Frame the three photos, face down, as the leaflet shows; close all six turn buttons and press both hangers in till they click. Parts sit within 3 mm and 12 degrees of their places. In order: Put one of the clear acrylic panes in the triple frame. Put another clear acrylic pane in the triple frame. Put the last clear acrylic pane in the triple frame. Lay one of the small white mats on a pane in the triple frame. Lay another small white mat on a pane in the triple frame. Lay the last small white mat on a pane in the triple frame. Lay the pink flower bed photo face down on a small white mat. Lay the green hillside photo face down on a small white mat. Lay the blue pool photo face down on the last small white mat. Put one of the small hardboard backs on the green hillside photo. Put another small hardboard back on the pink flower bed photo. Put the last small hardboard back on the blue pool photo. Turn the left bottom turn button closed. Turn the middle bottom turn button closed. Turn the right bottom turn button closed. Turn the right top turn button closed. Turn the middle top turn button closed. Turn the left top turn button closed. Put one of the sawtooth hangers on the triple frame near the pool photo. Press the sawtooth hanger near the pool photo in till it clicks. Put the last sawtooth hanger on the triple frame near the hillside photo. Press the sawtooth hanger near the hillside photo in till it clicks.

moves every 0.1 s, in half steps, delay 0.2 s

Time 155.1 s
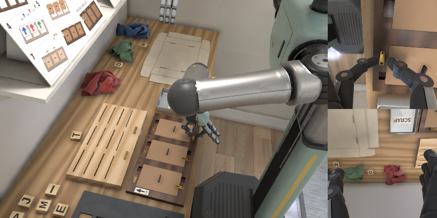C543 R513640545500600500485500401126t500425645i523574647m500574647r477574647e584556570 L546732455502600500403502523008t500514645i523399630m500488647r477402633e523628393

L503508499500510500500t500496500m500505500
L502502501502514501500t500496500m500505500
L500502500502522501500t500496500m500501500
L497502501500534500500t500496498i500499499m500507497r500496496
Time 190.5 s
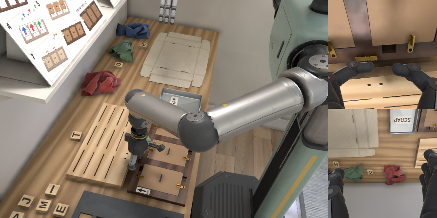C543 R513640544500600500485500401126t500425645i523574647m500574647r477574647e584556570 L490732419498600497464497407032t500526628i523399631m500476630r477402633e530630367

L486492593503488499500t500502500
L486496602503488499500t500501500r500496496
L489496599504488500500e482504591
L492498594504488500500
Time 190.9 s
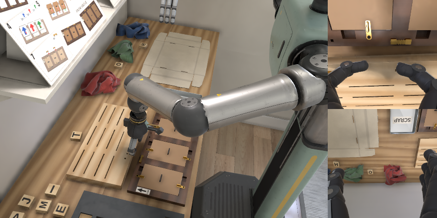C543 R513640545500600500485500401126t500425645i523574647m500574647r477574647e584556570 L487729440499600500473500404042t500531629i523398629m500471630r477402633e525631383

L491500587504490500500
L494508562503492499500
L497516534502496501500r500496496
L499516511
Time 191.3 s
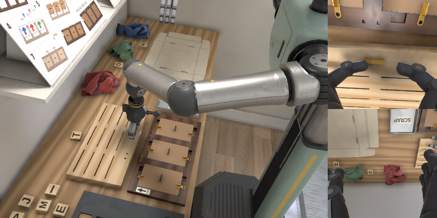C543 R514640545500600500485500401126t500425645i523574647m500574647r477574647e584556570 L485729458500600502480502402042t500531629i523398629m500471630r477402633e523632400

L500512500
Lr500493494
L504500497
Lr500496496
